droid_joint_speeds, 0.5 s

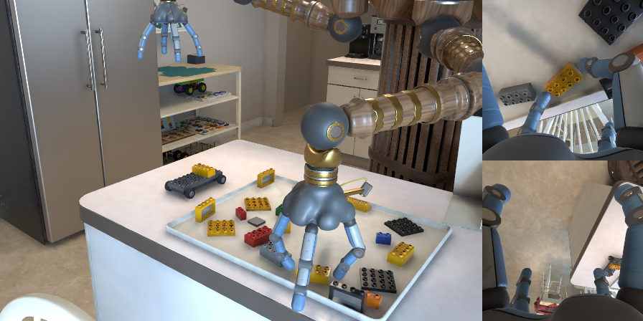R joints 50 106 -84 83 105 -98 -56, 752 -349 1233, 0 0 -100, 0 100 0, 195, tips 0 -110 179, 109 0 179, 0 109 179, -109 0 179. L joints 66 84 -94 67 86 -84 -40, 718 662 944, 0 0 -100, -76 65 0, 74, tips 0 47 179, 146 0 158, 0 -47 179, -144 0 160. Torso joints 349. Base. Camera 1128 1309 1439, -35 -87 -35, -93 37 1

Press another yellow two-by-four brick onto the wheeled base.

[0.00, 0.00, 0.00, 0.00, 0.00, 0.00, 0.00, 0.00, 0.000, 0.000, 0.000, 0.000, 0.000, 0.000, 0.000, 0.000, 0.000, 0.000, 0.000, 0.000, -0.01, 0.00, 0.00, -0.01, 0.00, 0.00, 0.00, 0.69, 0.000, -0.012, 0.000, 0.000, 0.000, 0.000, 0.000, 0.011, 0.000, 0.003, 0.000, 0.002, 0.000, 0.000, 0.000, 0.000]
